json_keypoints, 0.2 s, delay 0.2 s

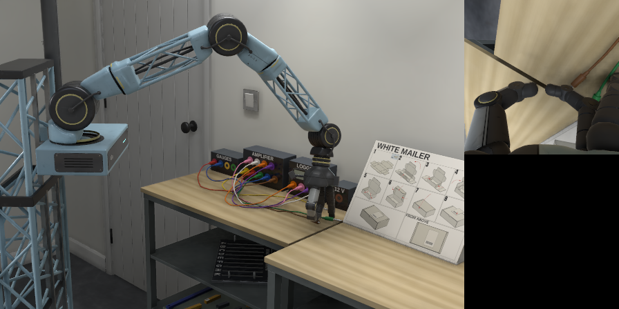R 801 57 36, -11 -26 -96, 35 89 -28, 12, tips 0 -19 158, 30 125 157, 0 17 160, -30 125 157. Base. Camera 548 -1797 757, -1 97 -26, 100 1 1
{"arm": {"points": [814.3, 87.5, 150.8, 795.8, 42.2, 40.1, 807.2, 70.9, 31.1], "thumb": [0.0, -18.7, 158.0], "index": [30.3, 125.0, 156.7], "middle": [0.0, 16.7, 160.3], "ring": [-30.3, 124.6, 156.8]}, "base": [0.0, 0.0, 0.000]}

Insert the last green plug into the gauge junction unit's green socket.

{"arm": {"points": [815.4, 95.5, 183.2, 799.4, 48.7, 71.9, 812.5, 87.3, 61.7], "thumb": [0.0, -23.7, 158.0], "index": [30.3, 125.0, 157.2], "middle": [0.0, 21.7, 160.3], "ring": [-30.3, 124.2, 157.1]}}
